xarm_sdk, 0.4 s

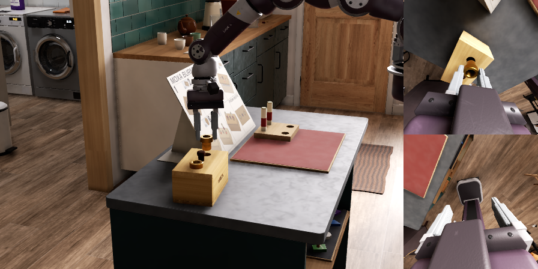R 344 -65 1140, 0 0 -100, 0 -100 0, 94. L 375 597 1005, -17 5 -98, -34 -94 1, 34. Base. Camera -934 1177 1495, 87 -38 -32, -40 -92 -1
right.set_servo_cartesian([343.8, -65.1, 1139.5, 179.9, 0.1, 0.0])
right.set_gripper_position(850)
left.set_servo_cartesian([375.1, 596.7, 1005.4, 179.4, 10.0, -20.0])
left.set_gripper_position(305)
base.move(0.0, 0.0, 0.0)

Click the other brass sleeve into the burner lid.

right.set_servo_cartesian([343.9, -66.1, 1139.4, 180.0, 0.1, 0.0])
left.set_servo_cartesian([375.0, 598.2, 1000.1, 179.9, 10.0, -20.0])
left.set_gripper_position(217)
